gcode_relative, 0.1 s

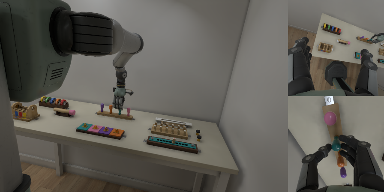R 659 -196 79, 1 0 -100, -97 23 -1, 21, tips 0 -20 145, 23 16 147, 0 19 147, -23 16 146. L 432 383 439, 62 -18 -77, 2 -97 25, 126, tips 0 76 145, 23 -74 147, 0 -74 147, -23 -74 147. Base. Camera -411 -427 520, 95 6 -30, 9 -99 9

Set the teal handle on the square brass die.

T1 G91 G1 X0.0 Y0.0 Z0.0 A0.0 B0.0 C0.0 S6.1
T1 M100 (thumb) 0.0 4.5 -1.2
T1 M100 (middle) 0.0 -1.6 -0.8
T1 M100 (ring) 0.0 0.0 -0.9
